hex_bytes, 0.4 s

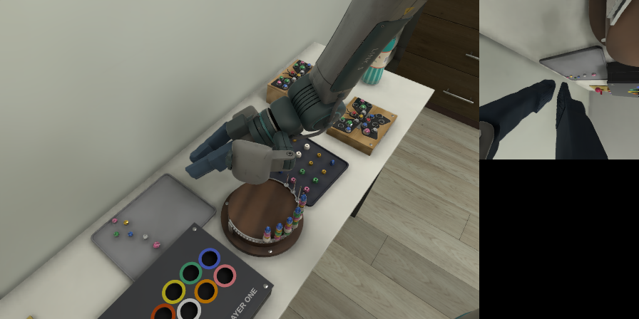R -85 484 367, -84 51 -17, 12 -12 -99, 9. Base. Camera 565, 0 78 63, 100 0 0

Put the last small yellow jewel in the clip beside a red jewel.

6A4997BE27EE7F2843E56800800800
